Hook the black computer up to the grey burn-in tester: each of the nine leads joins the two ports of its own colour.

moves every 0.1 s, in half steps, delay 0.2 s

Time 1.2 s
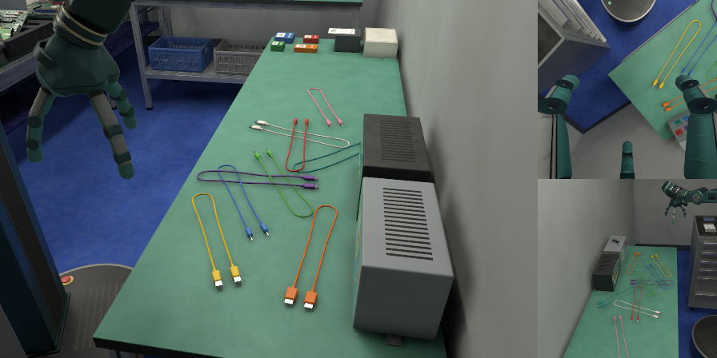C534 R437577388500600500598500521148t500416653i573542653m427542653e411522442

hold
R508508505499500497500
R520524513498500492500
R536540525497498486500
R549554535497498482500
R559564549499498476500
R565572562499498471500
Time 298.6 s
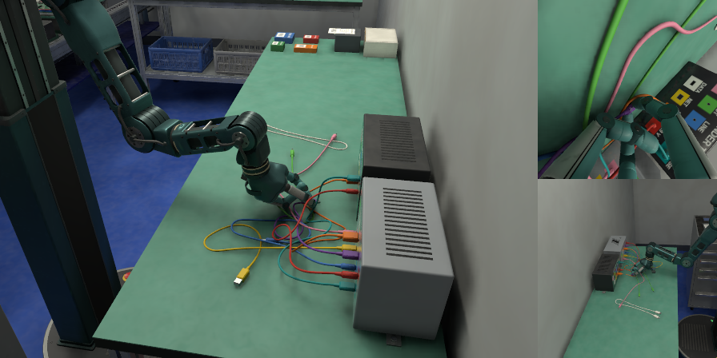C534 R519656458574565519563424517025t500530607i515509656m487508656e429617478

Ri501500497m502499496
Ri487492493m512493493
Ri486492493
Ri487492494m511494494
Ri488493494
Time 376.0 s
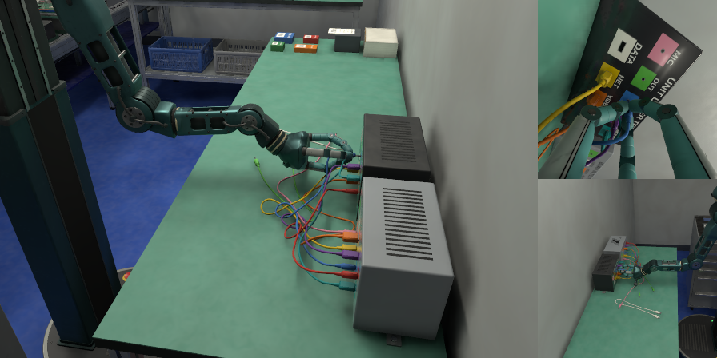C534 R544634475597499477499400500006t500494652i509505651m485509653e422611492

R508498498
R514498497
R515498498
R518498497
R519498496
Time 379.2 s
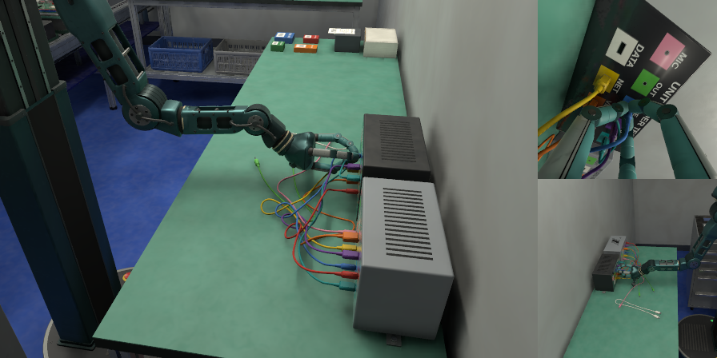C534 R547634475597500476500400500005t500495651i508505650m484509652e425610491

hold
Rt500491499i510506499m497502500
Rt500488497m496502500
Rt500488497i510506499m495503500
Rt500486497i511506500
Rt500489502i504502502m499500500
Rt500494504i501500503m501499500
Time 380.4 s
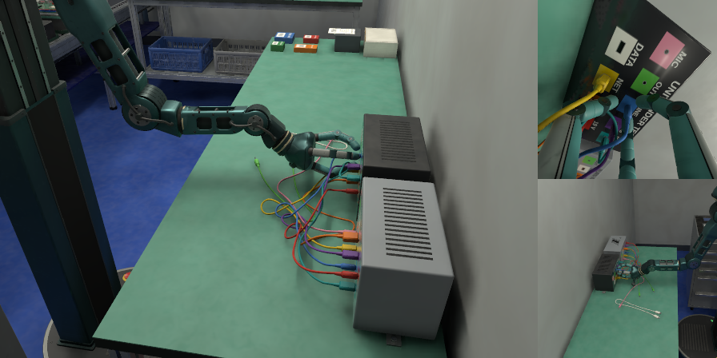C534 R547634474597499477499400500029t500476652i520511652m481511652e425610491

R486498500
R470496502499498502500
R457494508501498503500
R449494513501500506500
R448492519503496514500
R450486523505492522500
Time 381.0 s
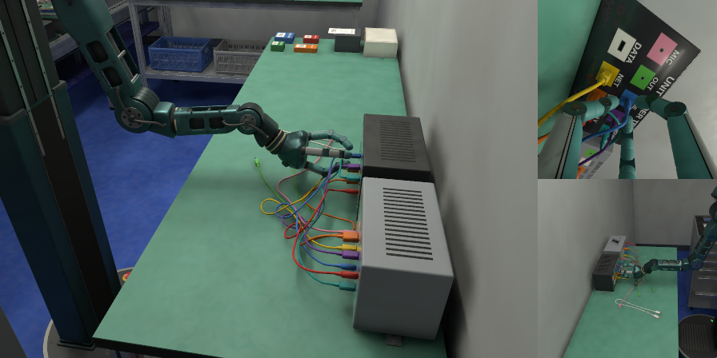C534 R541634475597501478501400500028t500477652i519511652m481511652e419612492

R456480529505486527500
R460476534504480531500
R466478535502476530500
R481486523501482517500
hold
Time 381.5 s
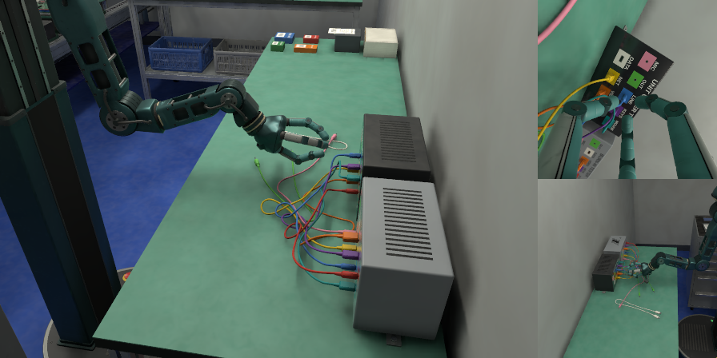C534 R527629484596525490525403498028t500477652i519511652m481511652e412614492

hold
R500500500t500502501
Rt500520497
Rt500529486
Rt500534474
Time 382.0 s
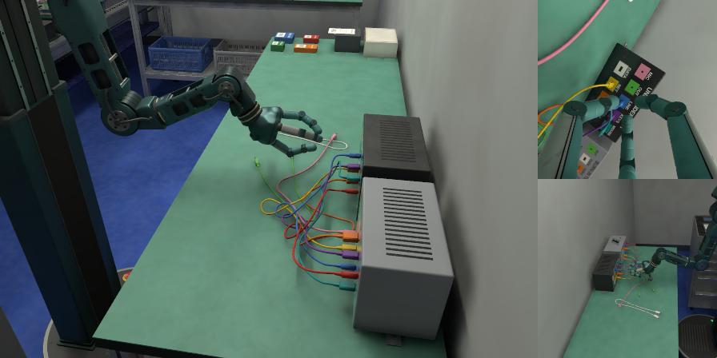C534 R525629486595530495530404499027t500478652i519511652m481511652e412614492

Rt500530470
Rt500522475
Rt500515482
Rt500507486
hold
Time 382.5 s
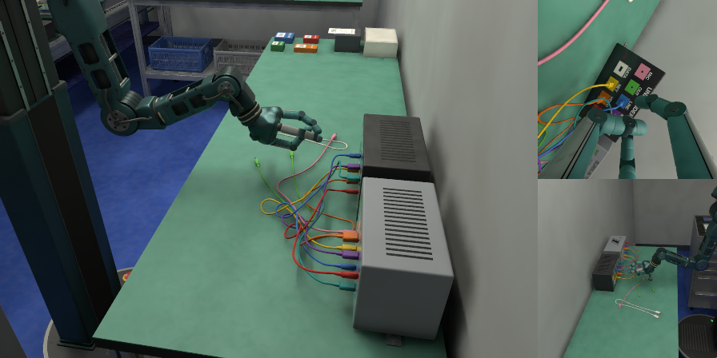C534 R525629486595529495529404499029t500526618i519511652m481511652e412614492

Rt500500494
Rt500499496
hold
R498500503
R488496519
R478492536499494502500
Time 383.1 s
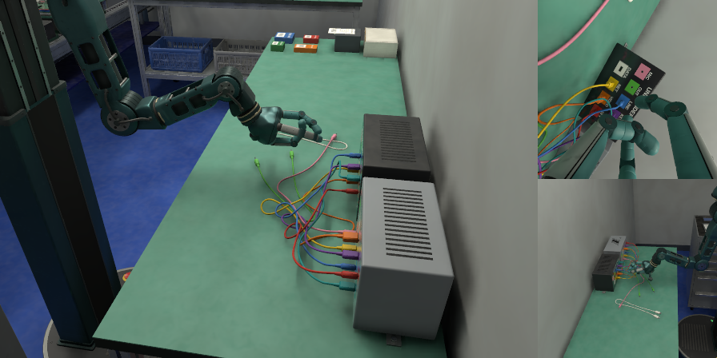C534 R525629486595529495529404499032t500529604i519511652m481511652e412614492

R468492546500474504500
R465496551500454507500t500500501
R465498551498436511500
R471498550495426511500t500500502
R476496546494422510500t500501502
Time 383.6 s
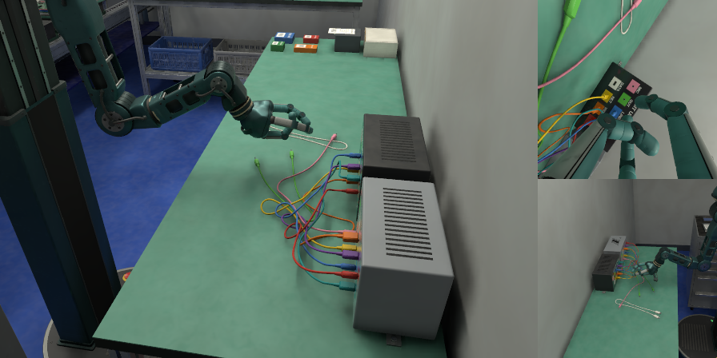C534 R518627498592534518533406507032t500529604i519511652m481511652e409614492

R476498546493420507500
R476500549491420504500
R478500550488422500500
R480500551486422496500
R480502551484422495500
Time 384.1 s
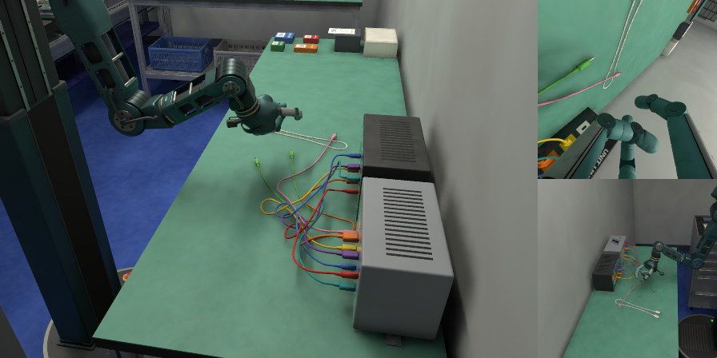C534 R509627513554543572522410536032t500530607i519511652m481511652e423610488

R481504552483422494500
R482504555481422493500
R480506558480422494500
R479510560480424494500
R478514562479424496500
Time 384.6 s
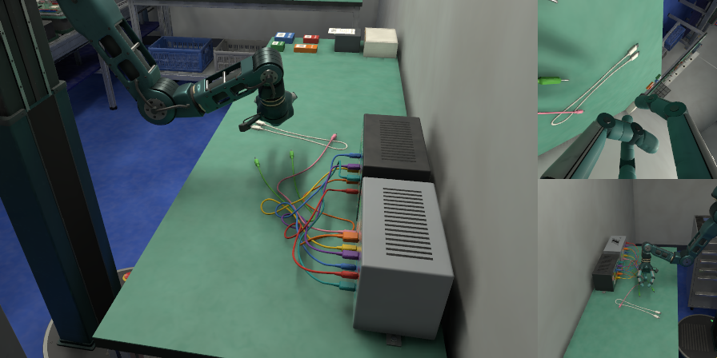C534 R502628528496554584483417553032t500530607i519511652m481511652e441602492

R478520564479424499500
R475530569480424502500
R474540571480428502500
R474550564486446500500
R475558551493468500500
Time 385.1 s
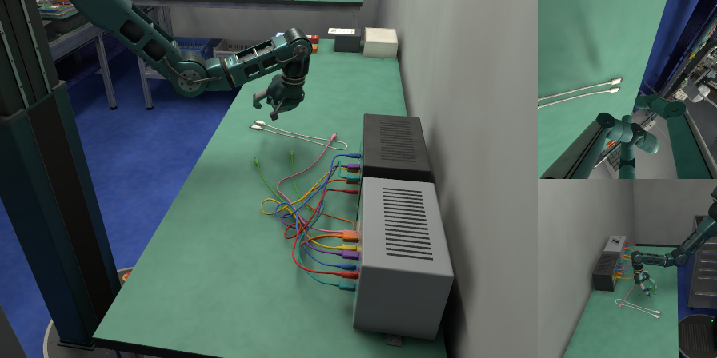C534 R495635545445567549446426541032t500530606i519511652m481511652e454590510

R482552529498486499500
R491540511
R499522502
hold
hold
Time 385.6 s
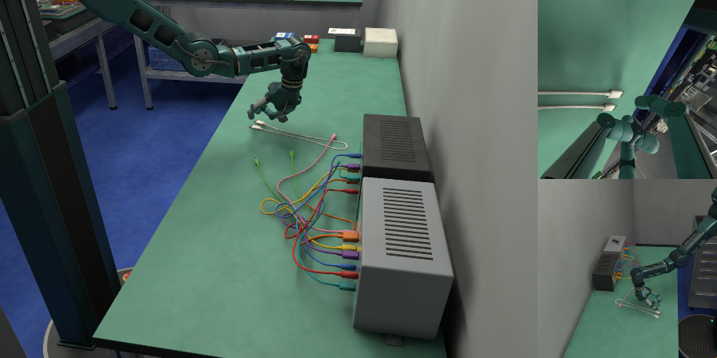C534 R490648554436569533438428531032t500530607i519511652m481511652e455587516

hold
R499514502498498499500
R496528502498494499500
R499532502
R500530500
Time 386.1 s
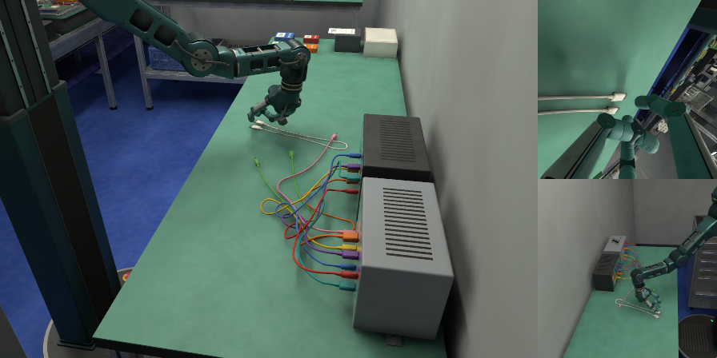C534 R490650554436570532438428531032t500530607i519511652m481511652e456586517

R500522500
R502514501
R501508503
hold
hold
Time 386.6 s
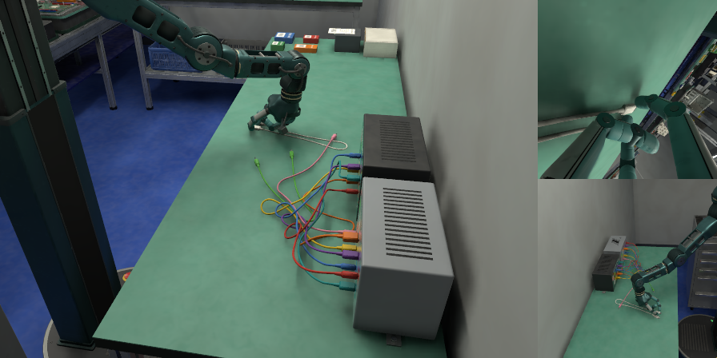C534 R489656554435570531437428530032t500530607i519511652m482511652e458583518

Rm499501501
Rm498501501
R500500500m497502502
hold
R500500500m497502501
Rm498501500
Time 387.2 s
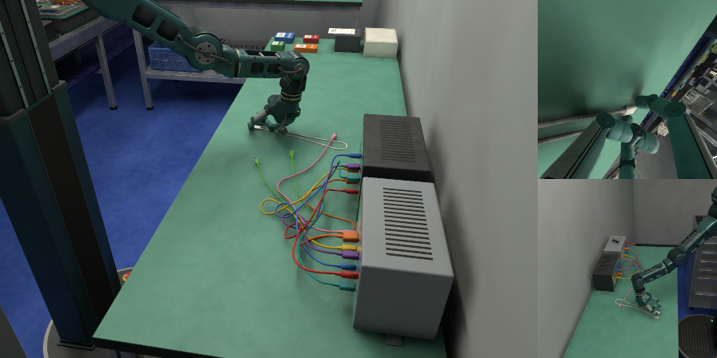C534 R489656555436570531437429530033t500530606i519511652m481511653e457583518

Rm500500499
Rm502499499
hold
R500498500
hold
R500498500
hold
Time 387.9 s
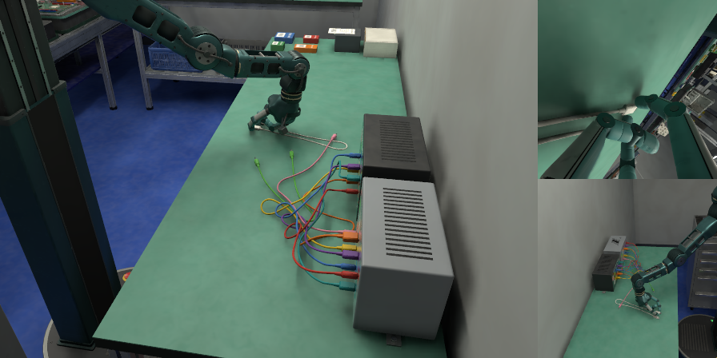C534 R490656555435570531437429530033t500530607i519511652m481511653e457583518

hold
hold
hold
R500502500
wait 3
Ri495497500m505497500
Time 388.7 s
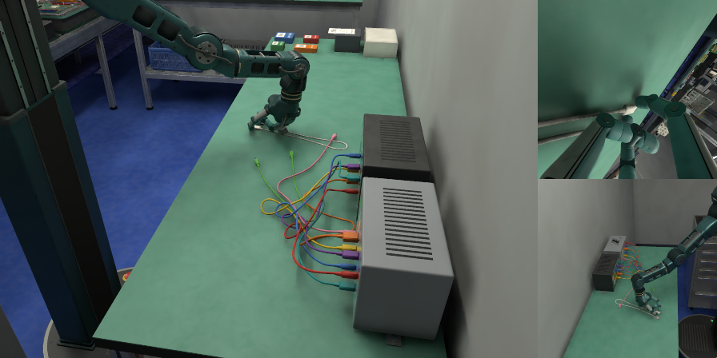C534 R490656555435570531437428530033t500530607i519511652m481511653e457583518

hold
hold
Ri496498500m506497499
Ri495497499m507496498
Ri493496498m509495497
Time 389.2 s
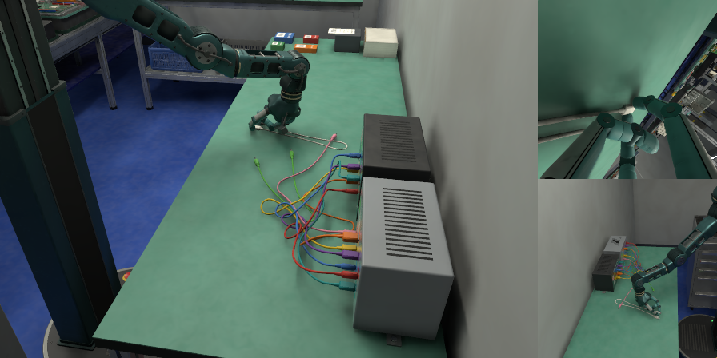C534 R490656555435570531437428530027t500530606i515509653m485509653e457583518

Ri493496497m509495496
Ri492495496m510494495
Ri492495495
Rm510494494
Ri492495494m510494493
hold
R501500498m510494493
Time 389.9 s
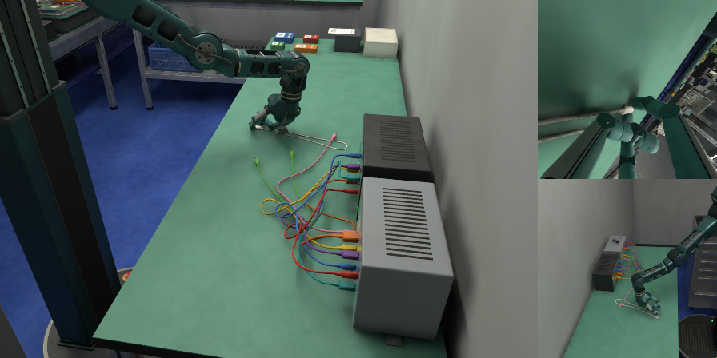C534 R490656555435570531437428530025t500530606i514508653m486508653e458583518

R500492500
R499484502
R501482506
R502484508500502500500
R505490515500512500500
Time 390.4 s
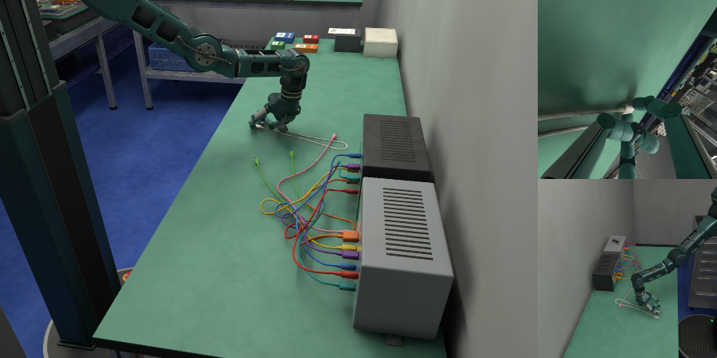C534 R490654555436570531437429531024t500530607i515508652m487507651e457584518

R506498520500524500500
R507500523500528500500
R507500523502526501500
R505500518502516501500
R503502511
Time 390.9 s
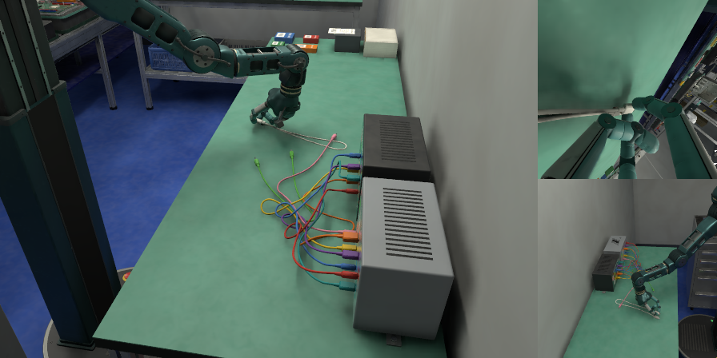C534 R491652559441570540442429540024t500530607i515508652m487507651e455586518

R501508506
R499514502
R500514500
R500512500
R500514500
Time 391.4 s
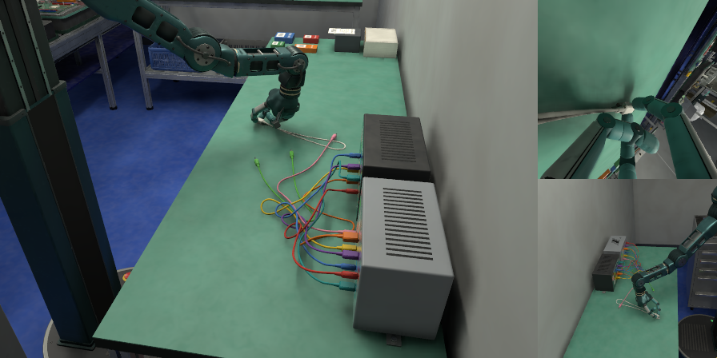C534 R492654563443569544445428543025t500530606i515509652m487507651e457584519

R498514499
R498514499i499499501m499501503
R499510497i498499502m499500504
R497504498i496498503m502499503
R496500500m503498503
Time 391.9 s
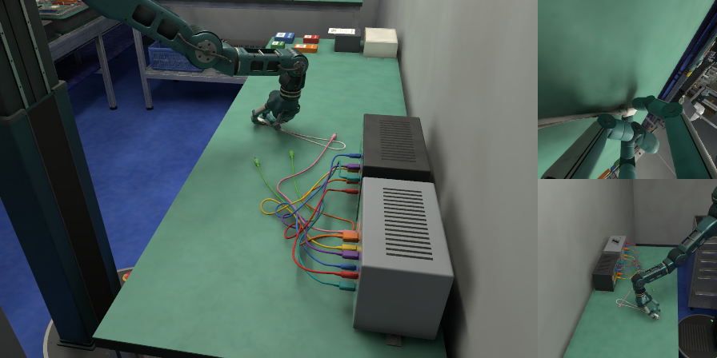C534 R492655563444569545445428542026t500530606i515509652m485508652e457583519

R496500500i495497500m505497500
Ri496497497m507496497
Ri498499496m506497495
hold
hold
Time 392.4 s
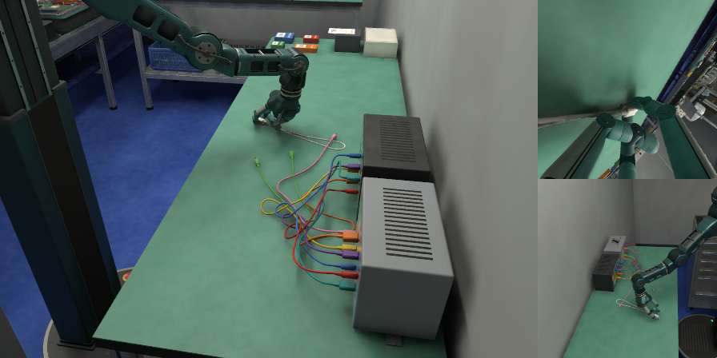C534 R492655563444570545445428543026t500530606i514508655m485509655e457584519

Ri490494497m509495497
Ri481489489m520488487
hold
hold
Ri483491490
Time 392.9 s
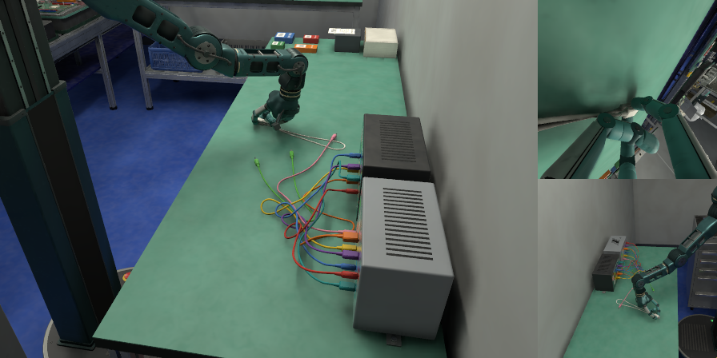C534 R492655562443570544445428543024t500530606i513507653m486508654e457584519

hold
hold
hold
hold
R502478497
R506454490500502500500
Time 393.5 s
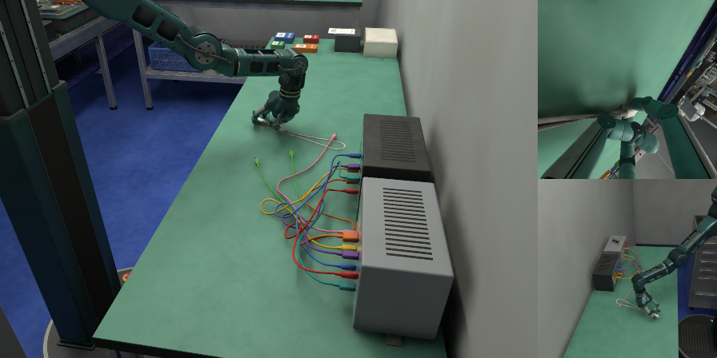C534 R492655562443570544445428543024t500530606i513507653m486508653e457584519

R515440476501514498500
R519436462502528497500
R516446456503548495500
R513460454506564494500
R511470457509570494500
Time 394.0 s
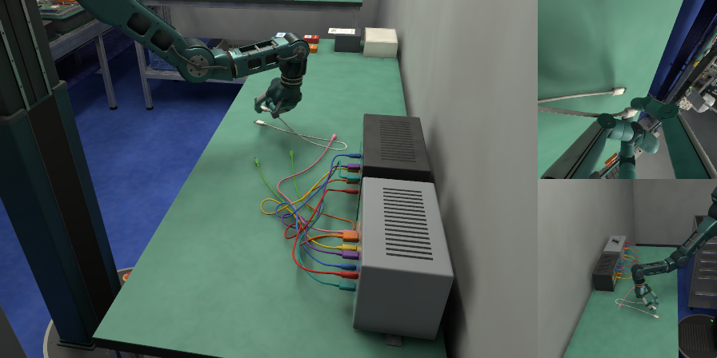C534 R496641556457571556453429553024t500530607i513507653m486508653e450593512

R508478460510570495500
R509484463509570496500
R510486466509570496500
R509488468508570498500
R509490470509570501500
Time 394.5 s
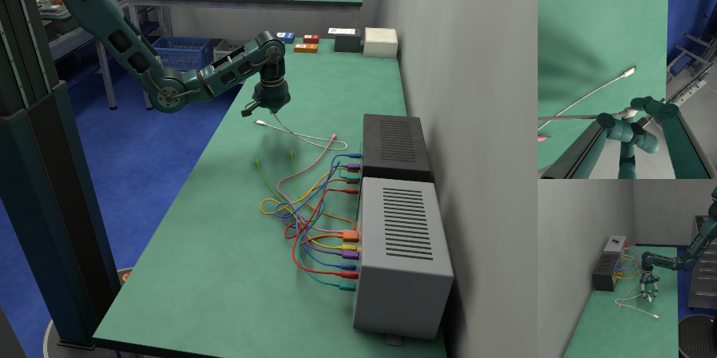C534 R500634545506566575491426567024t500530606i513507653m486508653e434606501

R511492471509570501500
R511494471509570501500
R513494472509570501500
R514494474511572502500
R518496471511572502500
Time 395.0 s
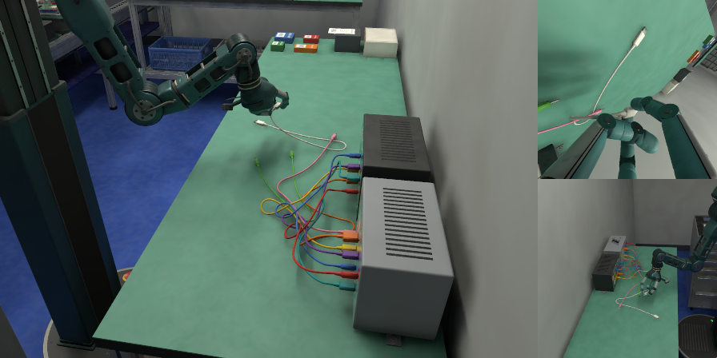C534 R504632537549561562529421555024t500530607i513507653m486508653e423610499

R523498472510570504500
R525498471508570505500
R527498468508572505500
R534500460508572505500
R544504449507568507500
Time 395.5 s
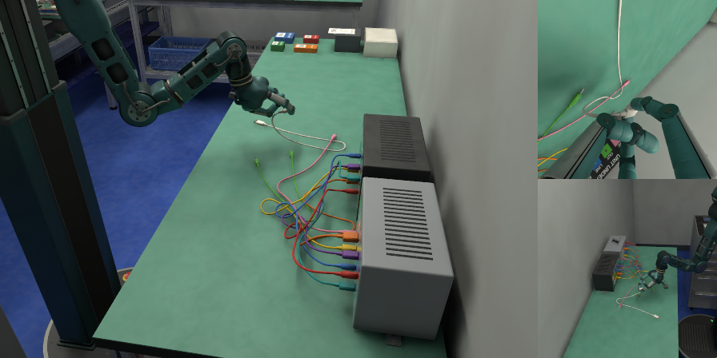C534 R511631527578560518558420512024t500530607i513507653m486508653e420611501

R557512432504554509500
R569524413500538512500
R574536405498520518500
R573544407497506519500
R567544424499500513500
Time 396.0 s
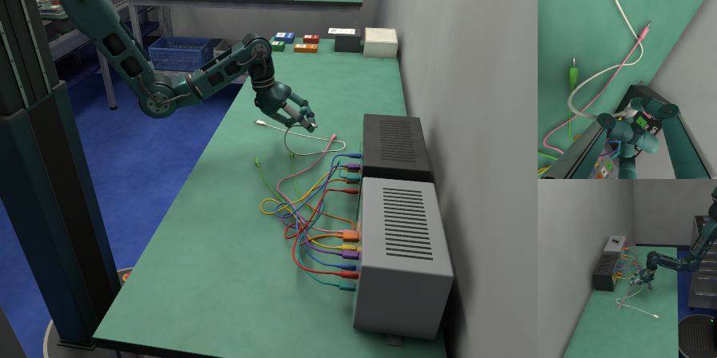C534 R527637507572568485566426484024t500530606i513507653m486508653e436605500

R557540446499500509500
R545530469
R535518486
R518508495
hold
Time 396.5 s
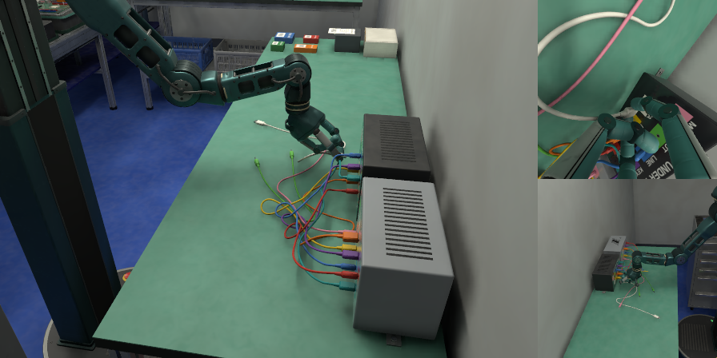C534 R542646493567573484571431484024t500530607i513507653m486508653e450596496

R500500500
hold
hold
hold
hold
R506502499503496499500
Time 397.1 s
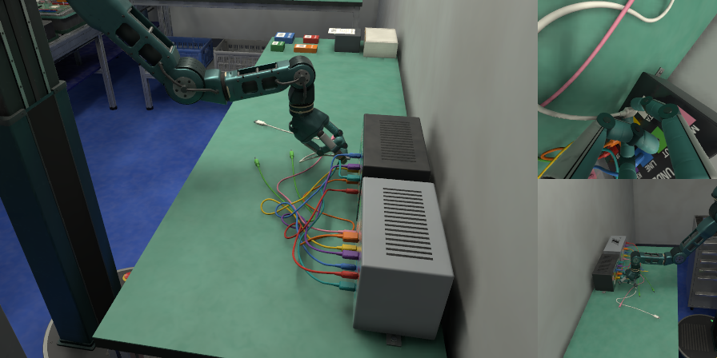C534 R543646493567573484571431484024t500530607i513507653m486508653e451595496

R514502497503494499500
R518502495503494499500
R517502496503496499500
R513502499
R510500499500498500500
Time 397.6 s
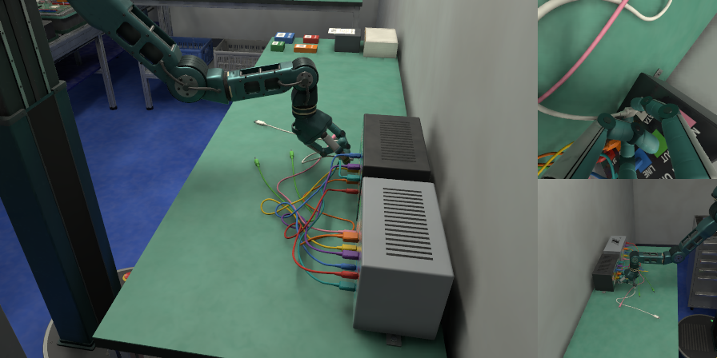C534 R546647492568573488571431485024t500530606i513507653m486508653e453593494

R507500497
R505500496
R504500500
R505500503
R504500500
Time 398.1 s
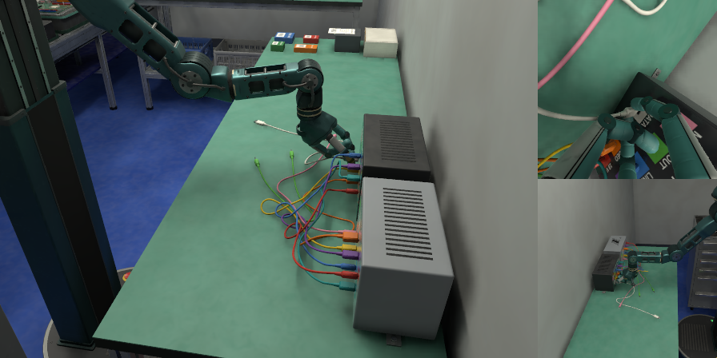C534 R548647492568573489571431486024t500530607i513507653m486508653e455591494

R503500495
R505498496
R506500499
hold
hold
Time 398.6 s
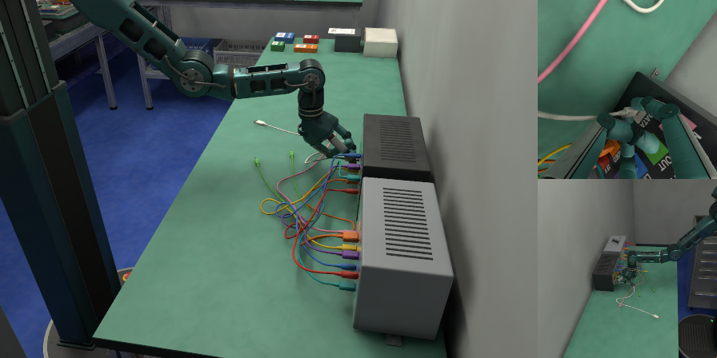C534 R549647492568573489571431486024t500530606i513507653m486508653e456590494

hold
R510500499
R518500497
R522500495
R524498496
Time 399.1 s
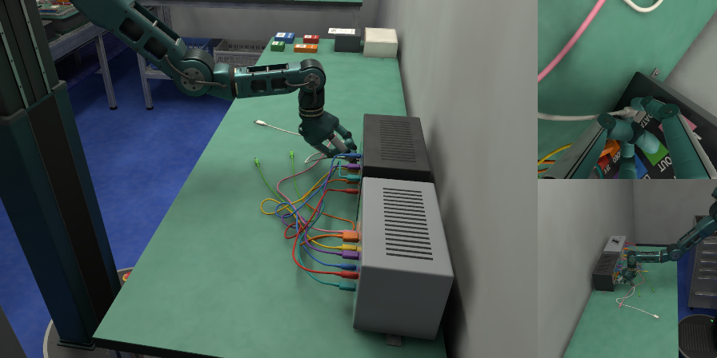C534 R549647492568573489572432486024t500530606i513507653m487508652e458589494

R524498496
R521498497
R513498499
R507498500
hold
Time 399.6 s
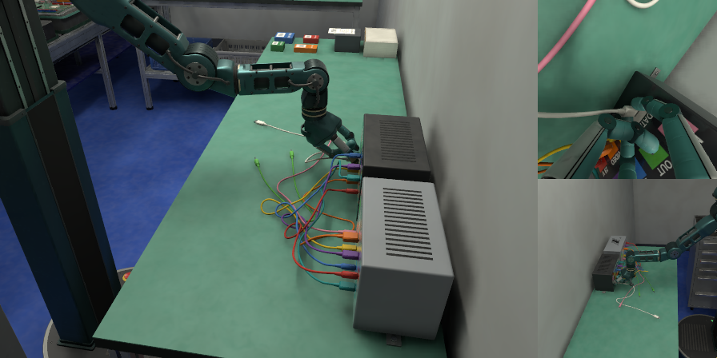C534 R550647491567573489572432486023t500530607i514508653m488507651e459588494

hold
hold
R504498500
R502500501
hold
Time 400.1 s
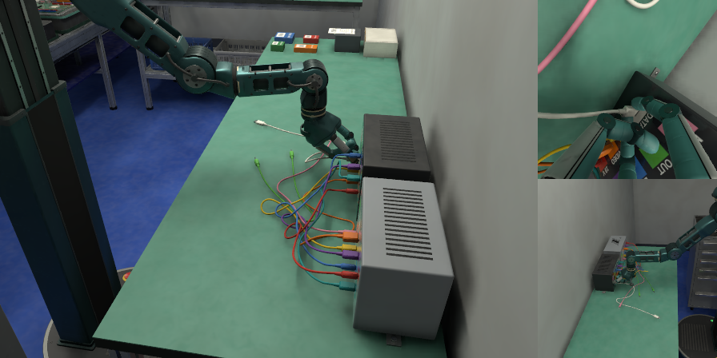C534 R550647491568573489572432486024t500530606i514508653m488507651e458589494

hold
Ri501500499m500500498
Ri511507500m490506498
R503500499i510506498
Ri511506499m490506498
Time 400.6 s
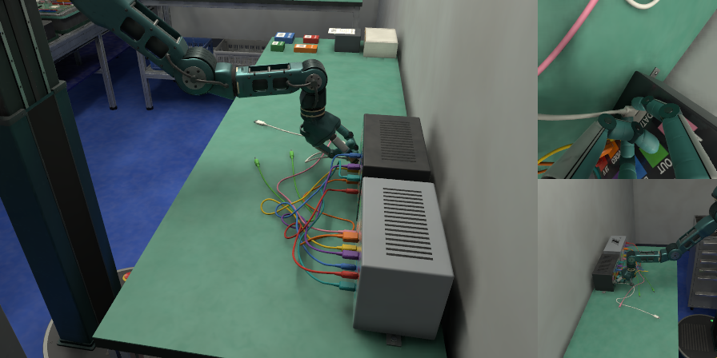C534 R550647492568573489571431486026t500530606i515509653m486508651e457589494

R500500500i511506501m493504501
Ri510506504m498501502
Ri503502504m501499502
Ri495497503m503498502
Ri490494502m502499501
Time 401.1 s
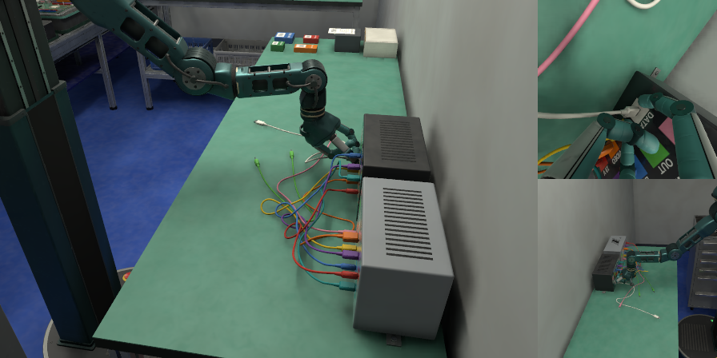C534 R549647491568573489571431486041t500530606i524514651m476514651e457589494

Ri490494501
Ri491495500
Ri500500499m499501500
Ri506504498m497502500
R499500502i510506498m496502500
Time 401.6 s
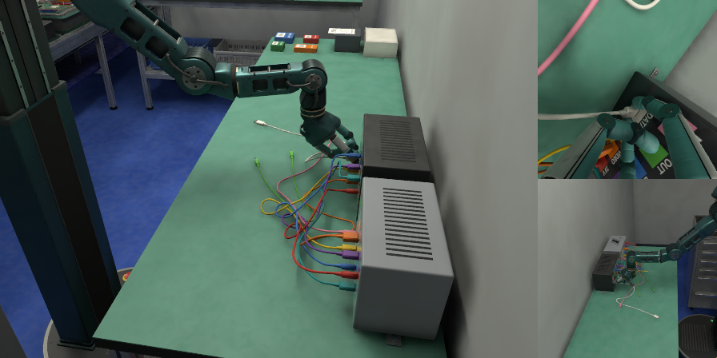C534 R550647492568573489571431486030t500530606i514508654m479512651e457589494

R487500506498500499500i510505499m495503501
R473500509498500496500i503502500m495503501
R466500509497500493500m500500501
R469496509497500493500m502499501
R482498505m503498501
